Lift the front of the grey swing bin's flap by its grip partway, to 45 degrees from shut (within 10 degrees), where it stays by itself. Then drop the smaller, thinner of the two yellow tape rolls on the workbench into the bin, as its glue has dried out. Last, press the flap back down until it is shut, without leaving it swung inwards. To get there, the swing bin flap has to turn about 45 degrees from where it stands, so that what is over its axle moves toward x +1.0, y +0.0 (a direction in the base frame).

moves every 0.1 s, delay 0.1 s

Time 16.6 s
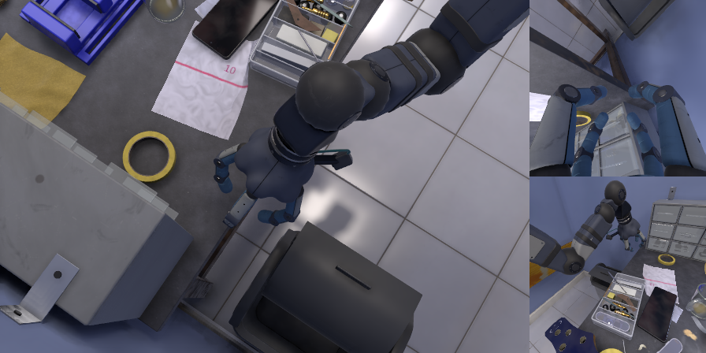C578 R492684282463589473449457426048t500468647i532500647m500532646r468500646e557671328

R476499520498518494500
R475499519499517494500
R475499519499517494500
R475498519498517494500
R476498519498517494500
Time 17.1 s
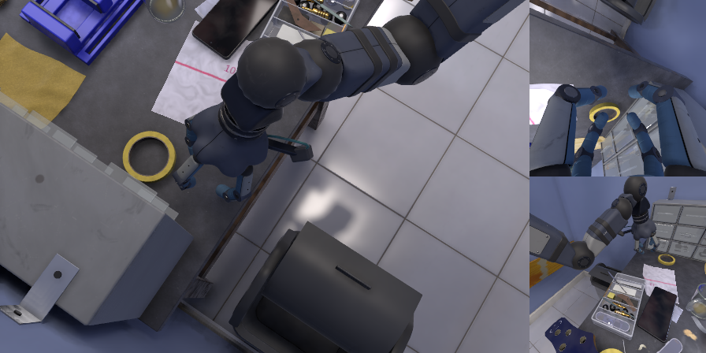C578 R479683293467593482423462448048t500468647i532500647m500532646r468500646e547665330

R477498519498516495500
R482498515499513496500
R489499510500508497500
R495500504500504499500
hold
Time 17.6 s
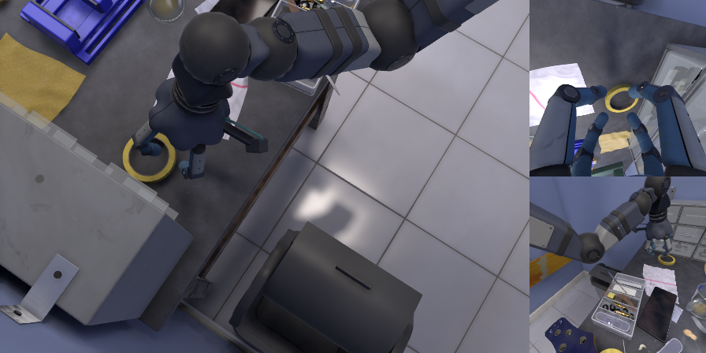C578 R469682301471595488410469470048t500468647i532500647m500532646r468500646e539658332

hold
hold
R499503501501500497500
R497507501503501493500
R495510502505501489500
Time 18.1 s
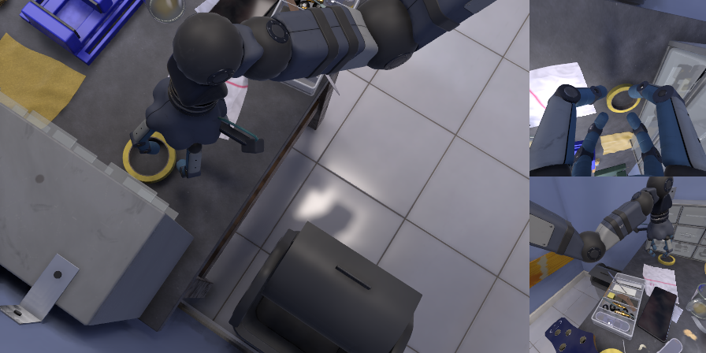C578 R468683302474596489408472472048t500468647i532500647m500532646r468500646e538658331

R495512502505501486500
R496513503505501487500
R496514502504500489500
R498514501503500492500
R499513500502500495500
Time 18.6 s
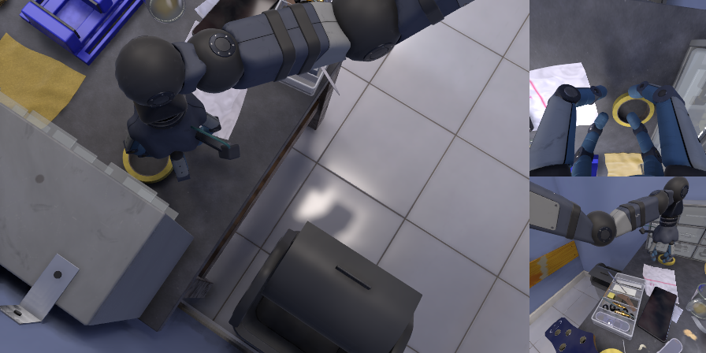C578 R466690303496600498404495471048t500468647i532500647m500532646r468500646e530646329

R500512500
R500510500501500499500
R500506500
R500502500
hold
